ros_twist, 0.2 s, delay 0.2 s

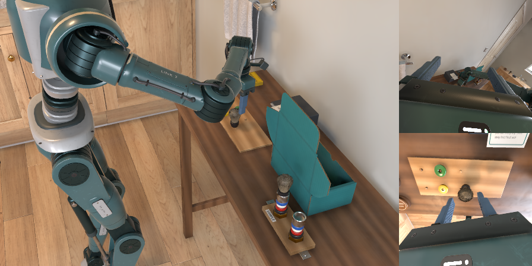R 493 -109 91, -3 2 -100, 23 -97 -2, 54. L 388 209 520, 65 -76 -7, -73 -64 23, 110. Base. Camera -71 -1198 962, 29 72 -63, 93 -38 -1

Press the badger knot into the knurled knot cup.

right_twist: {linear: {x: 0.004, y: -0.001, z: -0.023}, angular: {x: 0.00, y: 0.00, z: 0.00}}
right_gripper: {position: 0.054}
left_twist: {linear: {x: 0.000, y: 0.000, z: 0.000}, angular: {x: 0.00, y: 0.00, z: 0.00}}
left_gripper: {position: 0.110}
cmd_vel: {linear: {x: 0.000, y: 0.000}, angular: {z: 0.00}}
